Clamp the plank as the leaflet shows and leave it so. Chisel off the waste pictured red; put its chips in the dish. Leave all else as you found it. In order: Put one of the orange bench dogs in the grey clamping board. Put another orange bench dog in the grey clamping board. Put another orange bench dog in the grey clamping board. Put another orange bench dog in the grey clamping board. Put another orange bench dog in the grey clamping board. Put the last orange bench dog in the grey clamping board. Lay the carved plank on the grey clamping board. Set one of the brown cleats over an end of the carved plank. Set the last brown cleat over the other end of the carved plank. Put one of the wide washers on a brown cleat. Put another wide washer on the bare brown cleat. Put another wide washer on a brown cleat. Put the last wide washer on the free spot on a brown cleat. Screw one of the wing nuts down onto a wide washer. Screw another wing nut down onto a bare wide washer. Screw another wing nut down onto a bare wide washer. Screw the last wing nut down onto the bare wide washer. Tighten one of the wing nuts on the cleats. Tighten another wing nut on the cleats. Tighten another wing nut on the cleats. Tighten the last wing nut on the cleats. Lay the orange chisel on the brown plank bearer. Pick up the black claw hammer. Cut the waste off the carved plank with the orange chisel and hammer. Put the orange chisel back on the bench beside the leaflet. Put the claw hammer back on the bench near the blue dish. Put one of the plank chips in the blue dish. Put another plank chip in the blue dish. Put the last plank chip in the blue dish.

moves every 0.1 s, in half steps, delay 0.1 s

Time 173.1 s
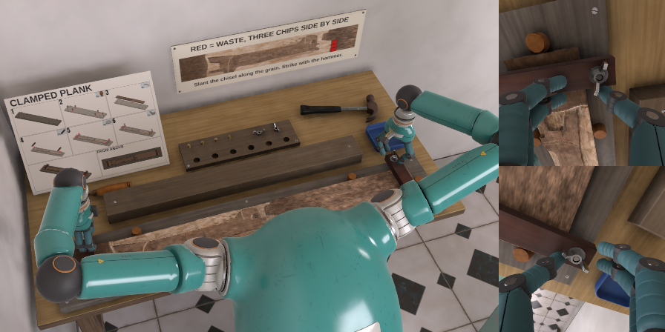C550 R603831536500600500430500571038t500471646i512526646m488526647e651759479 L387830463500600500492500600037t500528646i512474647m488474646e401757391

R502500501
hold
R500496500 L500498500
R500482500 L500484500
R500466500e503504495 L500468500
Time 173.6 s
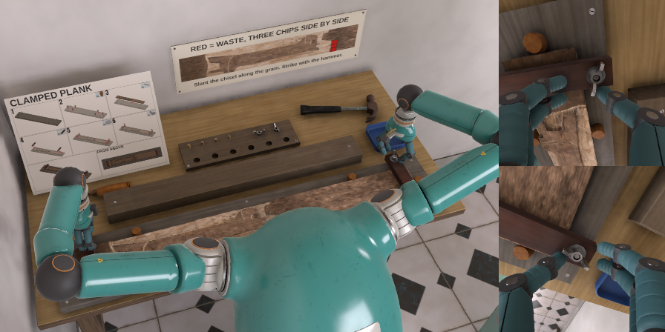C550 R603831536500600500430500571037t500473646i512526646m488526647e651759479 L387829463500600500492500600036t500527645i512474647m488474646e401757391

R500452500 L498456499
R498446499 L498450499e501506496
R500450500 L499456502
R500464500 L501468503
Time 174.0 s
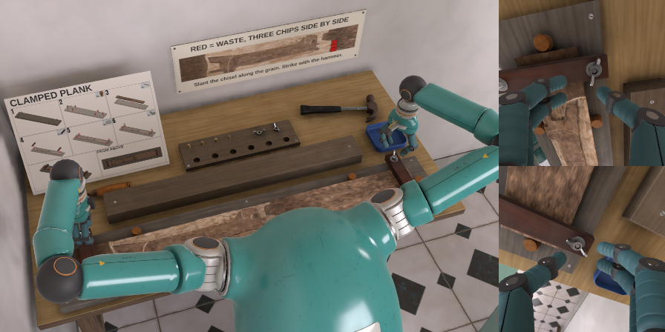C550 R603820536500600501430500571037t500473646i512526646m488526647e652759478 L387820463500600500492500600036t500527645i512474647m488474646e401758390

R500482500 L500482500
hold
L500500500500498500500
R500500500
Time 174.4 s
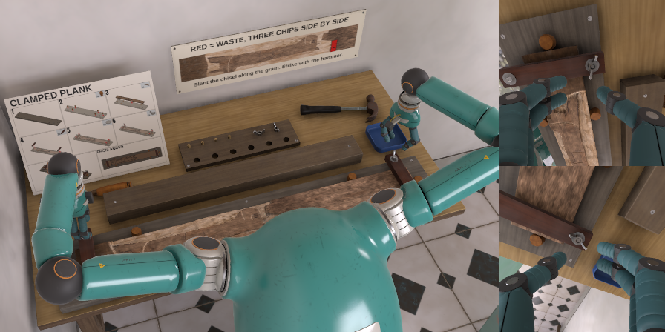C550 R604817536500600501430500571037t500473646i512526646m488526647e652759478 L387816463500600500492500600036t500527645i512474647m488474646e401758390

hold
hold
B507496500
B518489500
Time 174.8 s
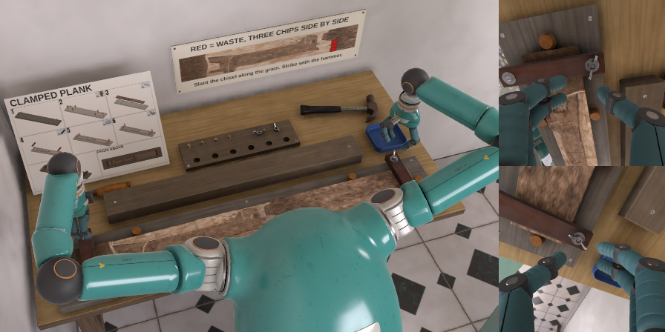C550 R604816536500600501430500571037t500473646i512526646m488526647e652759479 L388817463500600500491500600036t500527645i512474647m488474646e402758391

B524485500
B520488500
hold
hold
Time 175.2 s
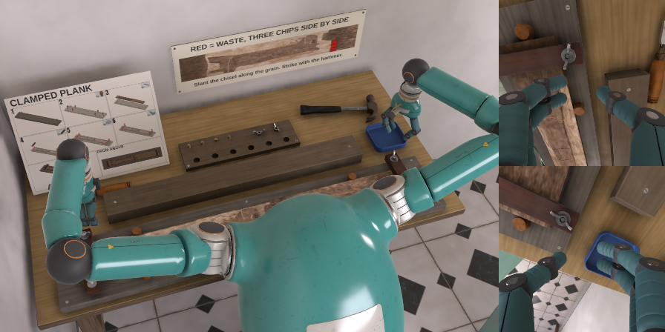C550 R606817547500600500430500571037t500473646i512526646m488526647e654759488 L390817474500600499491501600036t500527645i512474647m488474646e404758400

hold
hold
hold
hold
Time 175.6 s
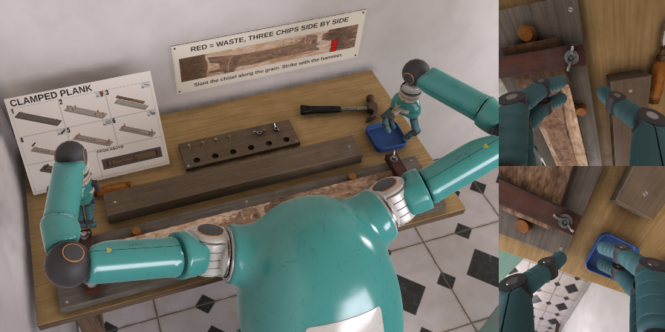C550 R606817545500600500430500571037t500473646i512526646m488526647e654759487 L390817473500600500491500600036t500527645i512474647m488474646e404758399

hold
R479500505500492500500t500506500i500496501m500495500 L517500514t500496500i500505500m500505500
R457500517500482500500 L538500533500498500500
R434500526500472500500t500506499i500495500m500495500 L557502548t500496500i500505500
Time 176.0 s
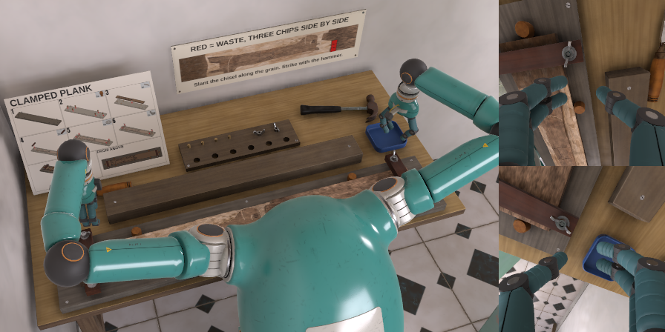C550 R601817547500600501425500566030t500477646i512524647m488523647e653762492 L394816476500600500490500600030t500524645i512477647m488477646e402758401

R421500531500466500500t500502499i500498499m500499499 L567500558500496500500i500501500m500501500
R414500531500462500500t500506498i500496499m500496499 L575500563500496500500t500497499i500503499m500502499
R411500531498462499500t500501500i500497500m500498500 L576500566500496500500t500498500i500502500m500503500
R411500531500462500500t500503499i500497499m500497499 L576500566501496498500t500497499i500503499
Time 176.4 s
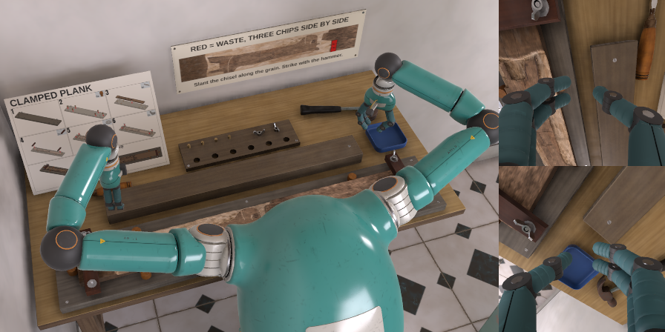C550 R584816553500600500410500544021t500481645i512520646m488519646e645776514 L409816489499600499488501599024t500521645i512480646m488480646e395765416

R410500533500462500500t500507498i500494499m500494499e429532580 L578500567501496498500t500493498i500506498m500505499
R411500531500462500500t500499501i500500501m500500501e428510567 L579502566500496500500t500499500i500501500m500501500e486546606
R411500531500462500500i500501501e427494557 L579500566502496501500t500496499i500504499m500503499e497536607
R413500533500462500500m500503501e427484547 L579500566503496499500t500503502i500497501m500498501e509530608
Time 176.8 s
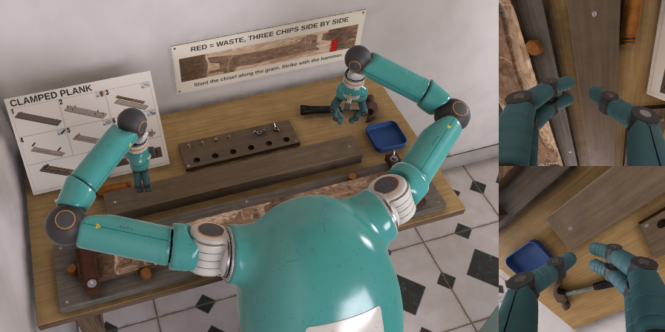C550 R564816560500600500401500516019t500482645i512518647m488518647e629780530 L426816503499600500485500599017t500517644i512483646m488483646e392775439

R413500533502462501500e425486543 L579502566501496498500i500498501e520528610
R414500531502462501500t500499500 L576500566500496500500m500498501
R414500531500462500500e455506523 L578500567500496500500e536508600
R414502531500462500500e417490530 L579502566501496498500
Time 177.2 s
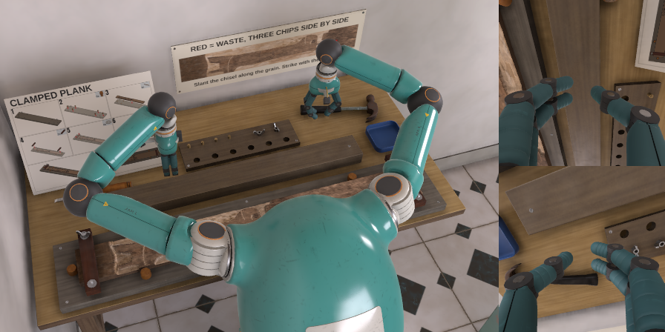C550 R545817567500600500401500487022t500480646i512519647m488519647e612778539 L444817518500600499482501598021t500520646i512481646m488481647e398779462

R414502531501464498500e451494515 L577500564e546478578
R418514529500464500500e462496510 L577500564501496498500e552476576
R426526527500464500500e425498514 L579498566e530488542
R432546526501478498500e426516513 L575500563500496500500e562500573
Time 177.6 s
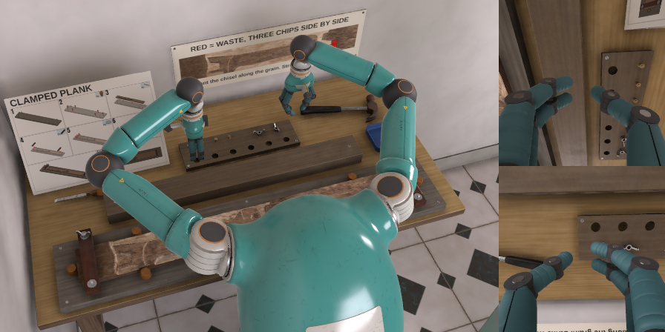C550 R527819573499600500408499461022t500480646i512519647m488519647e594776543 L461816532501600500479500598021t500520646i512481646m488481647e409775479

R439566522e440530510 L569500559e568498568
R456562518 L557498548502498501500e552480545
R474552509500500500500 L539500531503498499500
R489526502 L519500515
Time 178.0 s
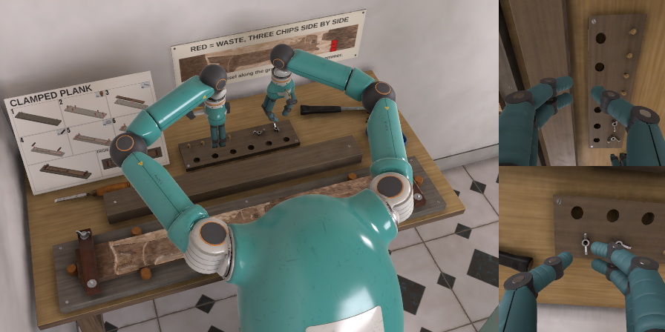C550 R518832577500600499409500458022t500480646i512519647m488519647e584782545 L473816542500600500477500597021t500520646i512481646m488481647e421773490

hold
R502500501 L500500500
hold
R500502500
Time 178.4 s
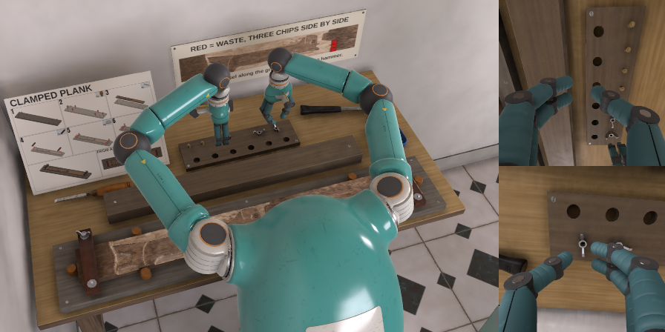C550 R517833577500600500409500458022t500480646i512519647m488519647e584783545 L474816543500600500477500597021t500520646i512481646m488481647e421774491

R500518500500498500500
R502534501
R502542501500498500500
R499538502
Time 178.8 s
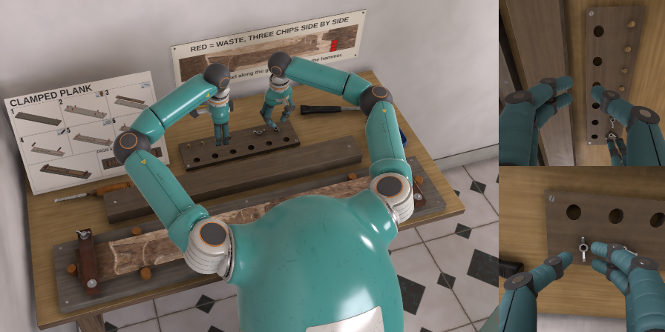C550 R517839577500600500410500457022t500480646i512519647m488519647e584786545 L474816543500600500477500597021t500520646i512481646m488481647e421774491

R500534500
R500524500
R500514500
hold
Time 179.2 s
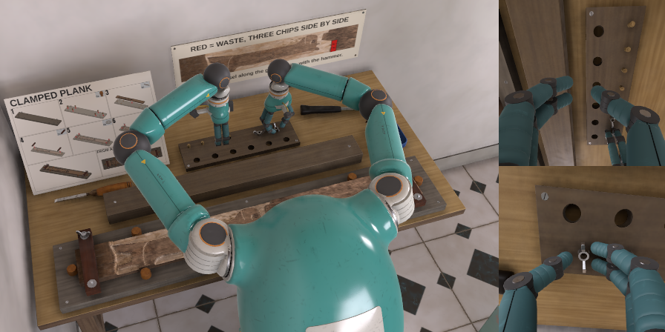C550 R517845577500600500410500457022t500480646i512519647m488519647e585789545 L474816543500600500477500597021t500520646i512481646m488481647e421774491

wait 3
R500502500
hold
R500504500
Rt500505500i500495500m500495500
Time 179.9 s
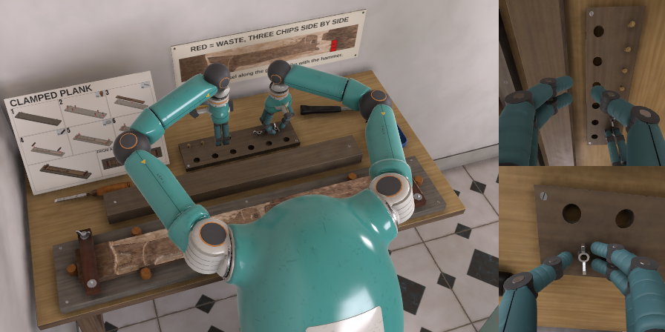C550 R517845577500600500410500457022t500480646i512519647m488519647e585789545 L473816543500600500477500597021t500520646i512481646m488481647e421774491

hold
Rt500505500i500495500m500495500
Rt500505500i500495500m500495500
Rt500505500i500495500m500495500
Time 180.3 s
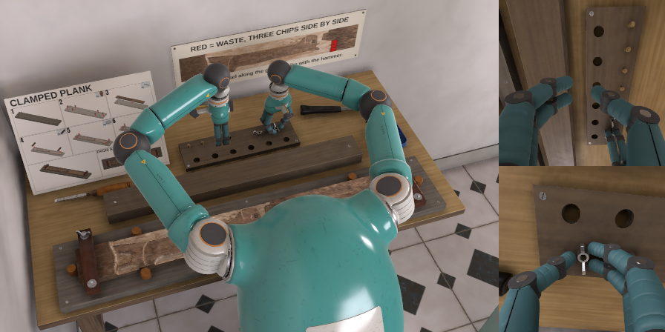C550 R517845577500600500410500456012t500485646i512514647m488515647e585789545 L473816543500600500477500597021t500520646i512481646m488481647e421774491

Rt500505500i500495500m500495500
Rt500505500i500495500m500495500
Rt500503499i500498499m500498499
Rt500507496i500495497m500495497
Rt500511494i500492496m500491496
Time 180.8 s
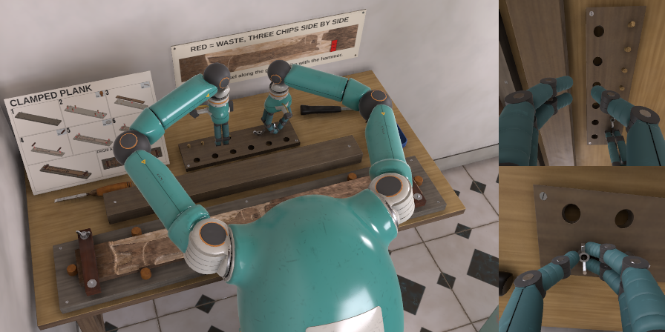C550 R517845577500600500410500456006t500489646i512511647m488512647e585789545 L474816543500600500477500597021t500520646i512481646m488481647e421774491

Rt500512494i500491496m500491496
hold
hold
R500494500
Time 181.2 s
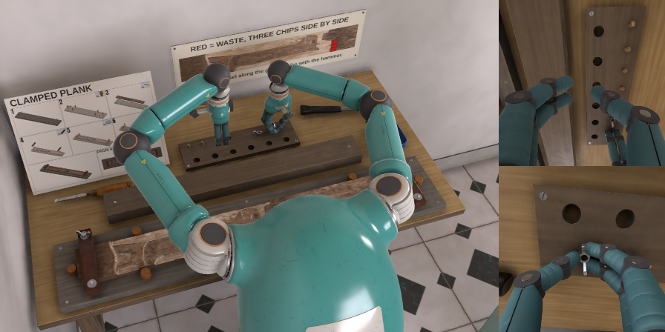C550 R517845577500600500410500456004t500490645i512511646m488511646e585789545 L473816543500600500477500597021t500520646i512481646m488481647e421774491

R500486500
R500478500
R500476500
R498470499
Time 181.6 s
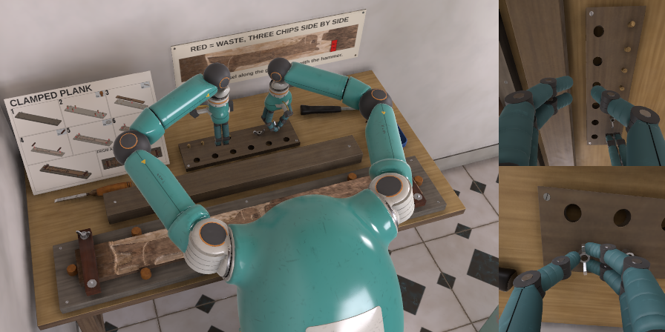C550 R517841577500600500410500456004t500490645i512511646m488511646e585787545 L474816543500600500477500597021t500520646i512481646m488481647e421774491

R498464499
R500476500
hold
hold
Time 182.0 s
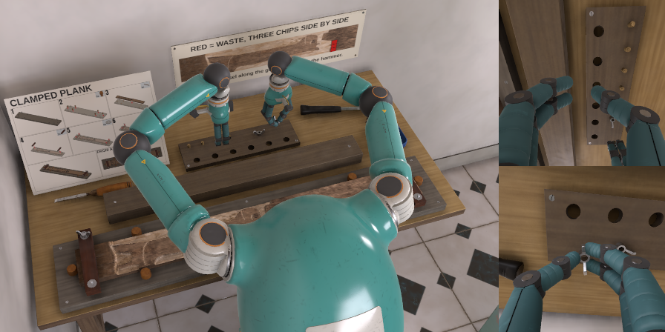C550 R517837577500600500410500456004t500490645i512511646m488511646e584785545 L474816543500600500477500597021t500520646i512481646m488481647e421774491

R500500500
hold
R500488500 L509500508
R500466500 L523500523
R506440499 L540500541
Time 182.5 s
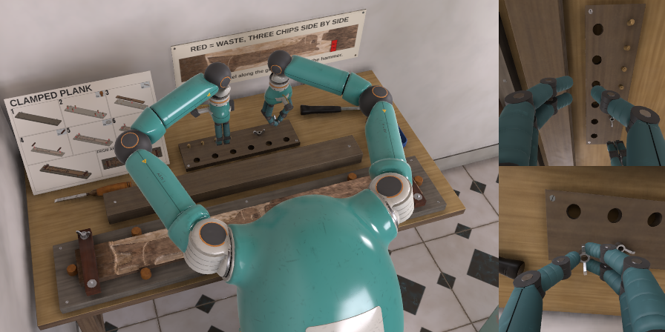C550 R517833577500600500410500456004t500490645i512511646m488511646e584784545 L476816545500600500477500597021t500520646i512481646m488481647e424774493

R514418497 L554500559
R536422493 L566500567
R565442486e561470493 L571500570
R587466482e584478487 L570506572
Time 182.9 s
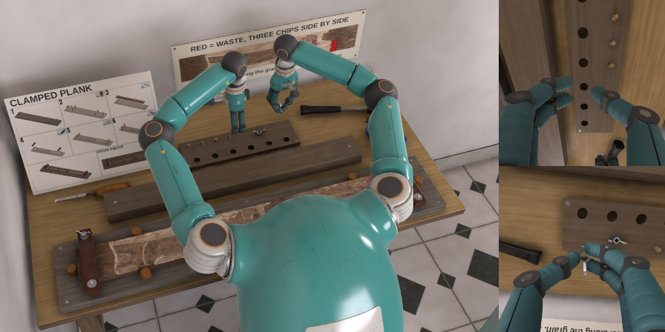C550 R525818575500600500410500456004t500490645i512511646m488511646e591777544 L489816559500600499477501597021t500520646i512481646m488481647e442773503

R597488481 L568518568
R597500481 L556538557
R593500484 L541558543
R579500486 L526566530
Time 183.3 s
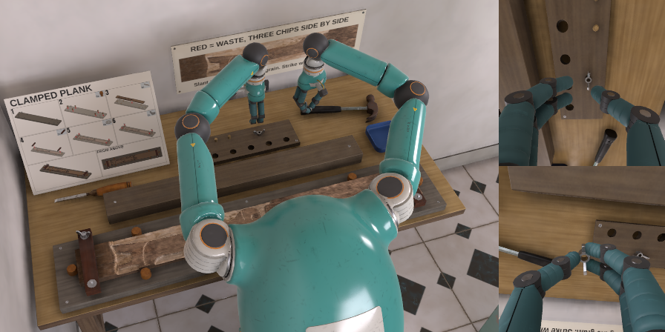C550 R546816572500600501410500456004t500490645i512511646m488511646e611776539 L501824571500600499477501597021t500520646i512481646m488481647e461777509

R561500488 L518554520
R536500493 L511534512
R514500497 L504514505
hold
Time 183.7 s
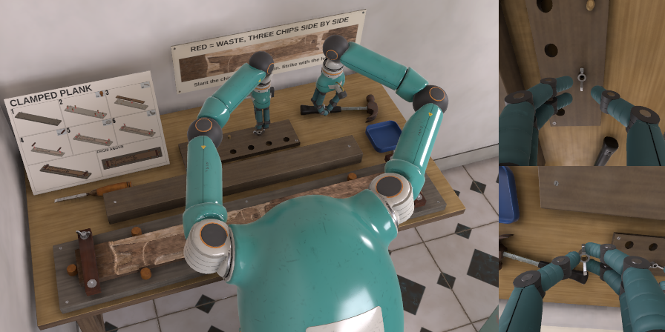C550 R555816570500600500410500456004t500490645i512511646m488511646e619776535 L504832574500600500477500597021t500520646i512481646m488481647e466781510

hold
hold
L499518502500498500500
L499534502500496500500
